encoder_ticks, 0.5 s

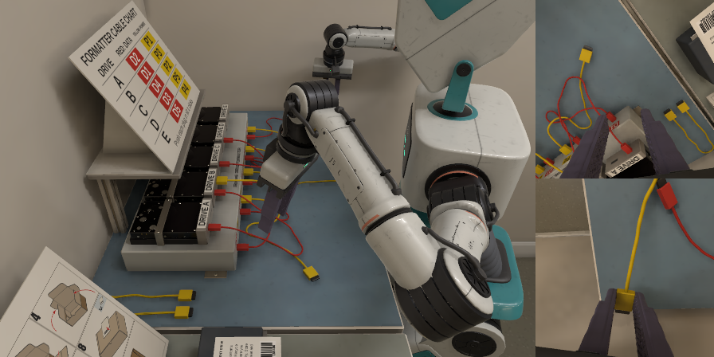R joints 132 77 -121 108 88 -103 112, 395 -477 70, 3 -25 -97, 100 9 0, 23. L joints 152 70 -114 115 116 -100 30, 377 321 211, 25 -7 -97, 26 97 0, 44. Torso joints 245. Base. Camera 217 867 722, 24 -77 -60, -96 -29 -1
3552,2929,673,3282,3045,878,3319,23,3774,2846,753,3351,3364,909,2386,44,245,0,0,2048

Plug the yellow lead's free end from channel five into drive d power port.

3507,2750,749,3265,3122,961,3093,0,3774,2846,753,3350,3364,909,2386,44,245,0,0,2048
